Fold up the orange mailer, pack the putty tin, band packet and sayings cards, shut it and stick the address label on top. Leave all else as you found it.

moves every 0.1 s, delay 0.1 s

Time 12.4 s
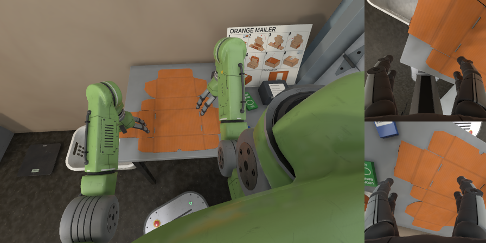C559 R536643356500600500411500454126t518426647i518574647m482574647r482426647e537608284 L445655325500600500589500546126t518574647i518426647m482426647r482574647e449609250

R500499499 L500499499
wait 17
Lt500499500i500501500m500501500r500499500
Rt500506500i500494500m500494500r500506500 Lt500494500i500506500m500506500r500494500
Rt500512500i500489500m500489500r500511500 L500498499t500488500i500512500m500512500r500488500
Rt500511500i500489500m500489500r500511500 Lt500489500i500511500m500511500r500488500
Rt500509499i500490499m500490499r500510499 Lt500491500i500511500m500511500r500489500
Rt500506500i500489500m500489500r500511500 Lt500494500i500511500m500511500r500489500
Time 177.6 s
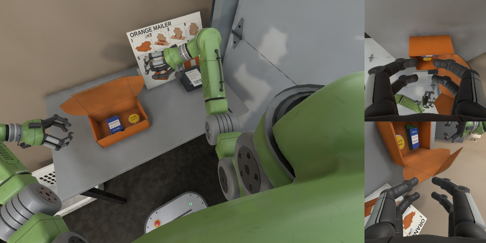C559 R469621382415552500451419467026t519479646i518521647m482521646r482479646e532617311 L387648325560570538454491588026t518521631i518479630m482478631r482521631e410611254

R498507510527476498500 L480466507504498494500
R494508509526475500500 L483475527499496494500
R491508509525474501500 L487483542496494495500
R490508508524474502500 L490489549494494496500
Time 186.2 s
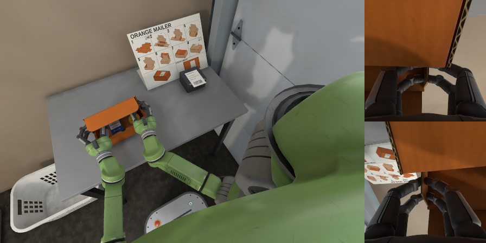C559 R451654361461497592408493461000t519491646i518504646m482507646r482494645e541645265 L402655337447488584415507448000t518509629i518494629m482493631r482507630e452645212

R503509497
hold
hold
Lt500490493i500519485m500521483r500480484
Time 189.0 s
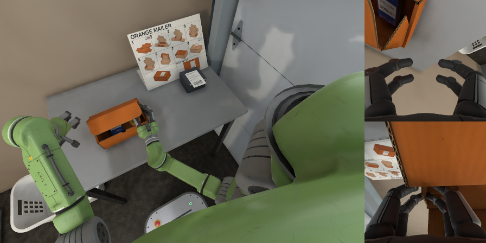C559 R453657360461489591409492460000t519492646i518504646m482506646r482494646e542645265 L386643326471586542451525417046t518531631i518469631m482469631r482531631e442623236

L521478517497469479500
L531480516499467482500
L538482516500466484500
L545486516501468486500e508483516
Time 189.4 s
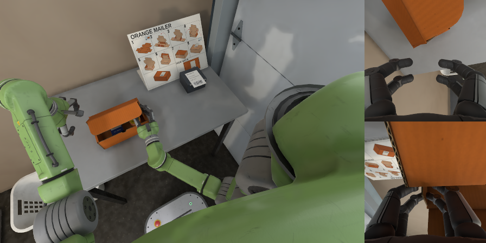C559 R453657359461489591409492460000t519492646i518504646m482506646r482494646e542645264 L398634334484595528506529405046t518531631i518469631m482469631r482531631e437606252

Rt500527482m500461472r500531480 L552492515501473489500e512493512
L556498514501480492500e516498509
L558503513501486495500e518500505
L551508510501490497500e516503502
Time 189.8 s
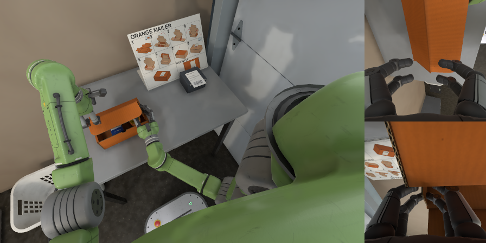C559 R453658359461488591409492460000t518492645i518504646m482506646r482494646e542645264 L417632339486596524536528411046t518531631i518469631m482469631r482531631e441604255

L537513507501494498500e512506500
L522517504501497498500e507509499
L509518502
L502516501
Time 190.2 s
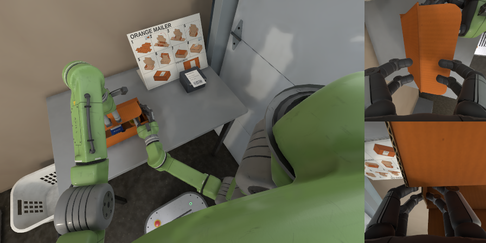C559 R452657360461488591409492460000t518492645i518504646m482506646r482494646e541645264 L431638342487596524544528415046t518531631i518469631m482469631r482531631e447606255

L499513501
L499510501
hold
hold
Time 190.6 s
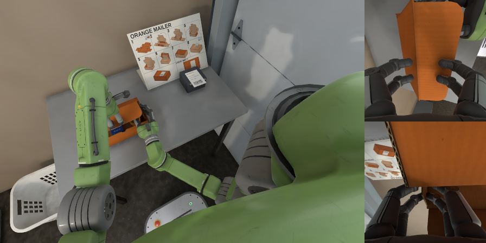C559 R453657360461488591409492460000t518492645i518504646m482506646r482494646e542645264 L431643343487596524544527415046t518531631i518469631m482469631r482531630e447608255

hold
hold
hold
L499500500
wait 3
Rt500515492i500482490m500478488r500517491
R501500499t500500499i500499500m500499500r500501500
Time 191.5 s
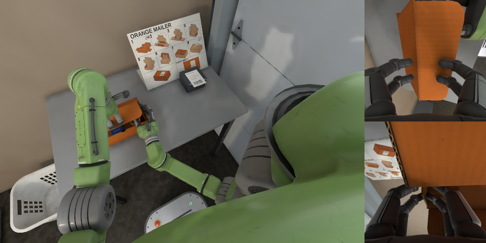C559 R453657360461488591409492460000t518492645i518504646m482506646r482494646e541645264 L430643343487596524544528415046t518531631i518469631m482469631r482531630e446608255

Rt500499500i500501500m500501500r500499500
R501500498t500499500i500502500m500501500r500499500
R505499492t500499499i500502499m500501499r500499499
R509499484t500499499i500502499m500502499r500498499
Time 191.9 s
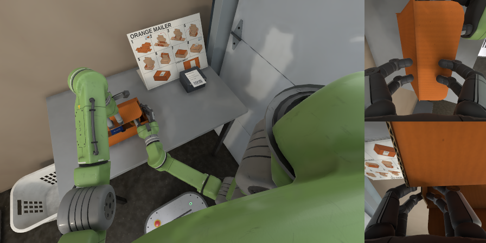C559 R453657359461488591409492460001t518489646i518506646m482509647r482492647e542645264 L430643343487596524544528415046t518531631i518469631m482469631r482531630e446608255

R512499479t500491500i500512501m500510500r500490500
R513499480499500499500t500489501i500514501m500513500r500488500
R521499489491501493500t500492501m500510501r500490501
R529498499483502487500t500498500 Lr500501501
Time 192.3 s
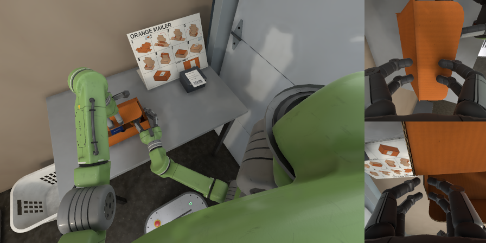C559 R458657352461491592408493460022t518479646i518517646m482519646r482482646e551644260 L430643343487596524544528415046t518531631i518469631m482469631r482531630e446608255

R532496507478502483500t500501500m500501500
R530496512476502481500e504487487
R521496515476497480500
R511496516478491479500
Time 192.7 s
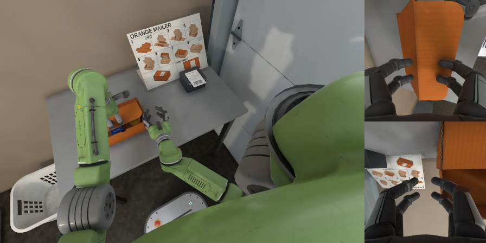C559 R470657355465524591407501464025t518479646i518521646m482521647r482479647e555641255 L430643343487596524544528415046t518531631i518469631m482469631r482531631e446608255

R503496515480485478500 L500501499
R496494515480480478500 Lr500501500
R491493516480477478500
R489493517480475478500
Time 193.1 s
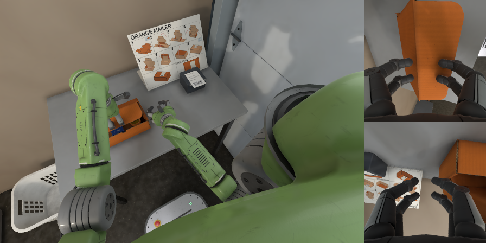C559 R472657362463563568420516442025t518479646i518521646m482521646r482479647e540639264 L430644343487596524544528415046t518531631i518469631m482469631r482531631e446609255

R490494516481474478500
R490494516482473479500
R489496515483471482500
R488499512485468489500
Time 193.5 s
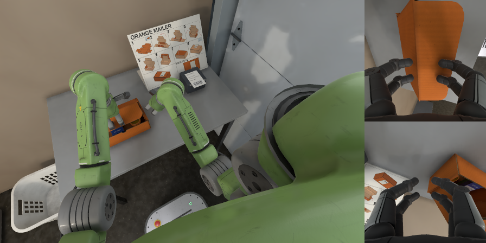C559 R468656368466587535453517413025t518479646i518521646m482521646r482479647e524631289 L430644343487596524544528415046t518531631i518469631m482469631r482531630e446609255

R489503508487466496500
R489507503490466505500
R489510500492466511500
R489513497494467516500
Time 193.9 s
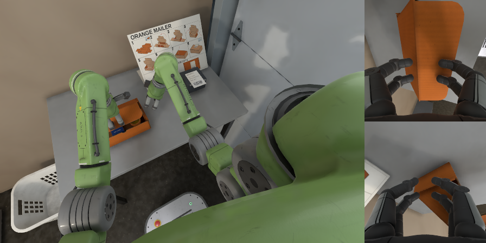C560 R464658370461592505494503400025t518479646i518521646m482521646r482479647e521625301 L430644342487596524544528415046t518531631i518469631m482469631r482531630e447609254

R488513496494469518500
R488514496495473516500 Lr500500501
R489514496496480513500
R492514496498489507500
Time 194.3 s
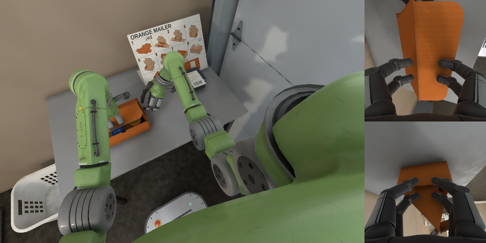C560 R458664368445579474542499409025t518479646i518521646m482521646r482479647e520621314 L430644342487596524544528415046t518531631i518469631m482469631r482531631e446609254

R496512497 L500502499501499500500
R499511497e499502501 L499508500504499502500e501512497
R501510497e500501499 L498515502505500503500
R501507498 L497518505505500503500
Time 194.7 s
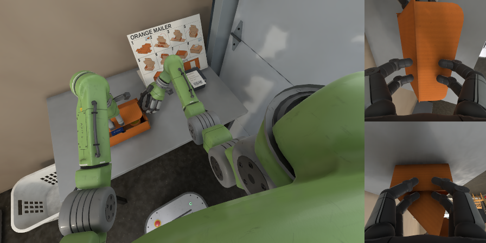C559 R456667368443576469547500412025t518479646i518521646m482521646r482480646e519621315 L430646343485595527544531416046t518531631i518469631m482469631r482531631e447612253

L495518507
Rm500501501 L495519508500500500500
L495519508499500499500
L496518506501500500500
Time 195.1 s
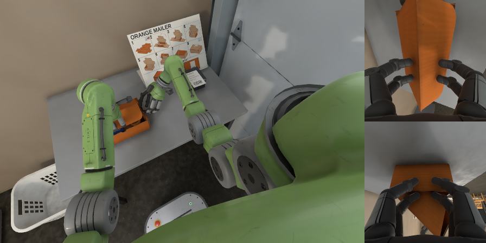C559 R456668369442576470547501412025t518479646i518521646m482521646r482479646e519621316 L429653346484594529544533416046t518532631i518469631m482469631r482531631e446615255

L497515503503500501500t501499500
L498510501r500499500
Rm500500502 Li500503499m500503499r500498499
Rr500499501 Lt500496500i500507498m500506498r500494498
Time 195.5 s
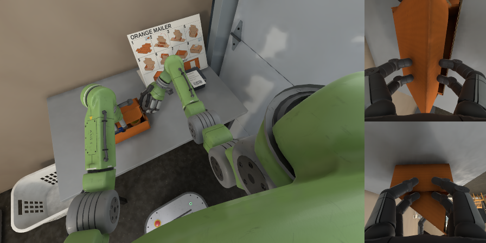C559 R456667369442576470547501412025t518479646i518521646m482521646r482480646e519621316 L428657347484594531544535417048t519532630i518468631m482469631r482532631e446617254

hold
Rr500498501
Rr500498501
hold
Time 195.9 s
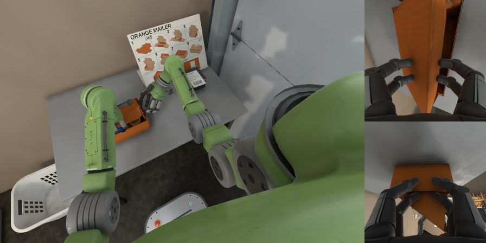C559 R456667369442576469547500412025t518479646i518521646m482521647r482480647e519620316 L428657348483593532544536417045t519530631i518470630m482470630r482530630e446617253

L501503499502500501500
Rm500501501 L502508496507500504500t500499499i500504500m500503500r500498500
Rr500497501 L503512494511500506500i500502500m500502500r500499500
L504512492512500507500t500500499m500501500r500501500
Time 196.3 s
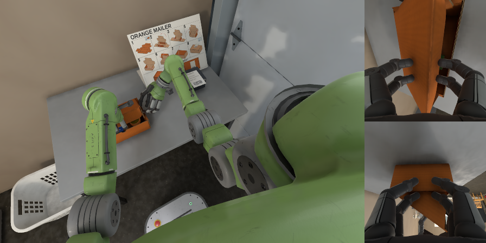C559 R456667369442576469547500412025t518479646i518521646m482521647r482480647e519620316 L428658347481592536543540419044t519530631i518470630m482470630r482529630e447619250

L504510491511500506500t500501500i500501500r500501500
L505508491507500504500m500501500
L504508491501500501500
L504506492493500497500t500498500i500505499m500505499r500497500
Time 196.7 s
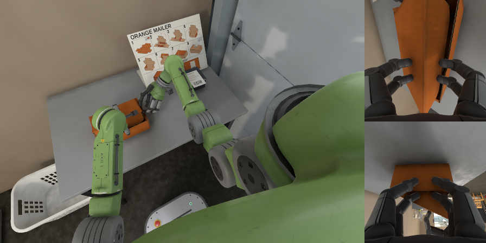C559 R456667369442576469547500412025t518479646i518521646m482521646r482480647e519620316 L429662345474584548539555426048t519532631i518468631m482468631r482532631e449625239

L503505493487500493500t500496499i500508497m500508498r500495499
L503505494484500492500m500507498r500495499
Rr500496500 L503508493484500492500t500501500i500499500m500499500r500502500
L503510493485500492500m500497501
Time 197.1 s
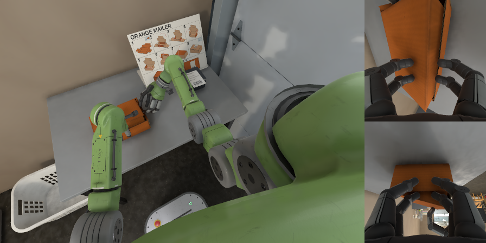C559 R456667369442576469547500412025t518479646i518521646m482521646r482480647e519620316 L431664341482593533543538418040t519529630i518472629m482472630r482527630e448620246

Rr500496501 L502508495490500494500
Li500498501m500498501
Rm500501502
Li500500501
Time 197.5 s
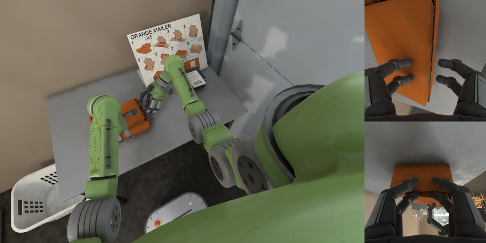C559 R456667369442576469547500412025t518479646i518521646m482521646r482478646e519620316 L432666339488597523545526415047t519531630i518468630m482468630r482531630e447618249

R500500500500500500500 L500500500m500500501
Rr500498501
Rm500502501 Lm500501501
Rm500501500r500502499 Li500500501
